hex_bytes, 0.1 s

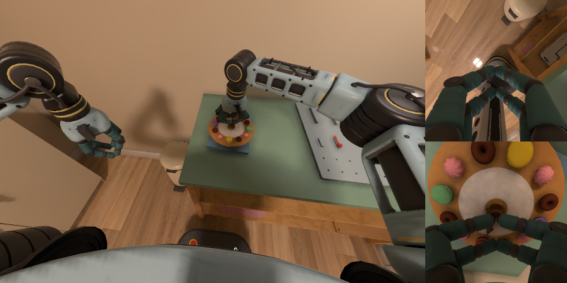R 71 401 404, -1 100 8, -99 0 -15, 4, tips 19 -10 108, 19 10 108, -19 6 108, -19 -5 108. L -284 333 227, 1 100 0, 83 -1 56, 0, tips 18 5 130, 19 -8 130, -19 -7 131, -19 6 130. Base. Camera 454, 0 80 60, 100 0 0

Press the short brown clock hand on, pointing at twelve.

801801808800800800FFF8008137F38007E67ED8007E67ED80081C7ED800800800800800800FFF800800800800800800800800800800800800800800800
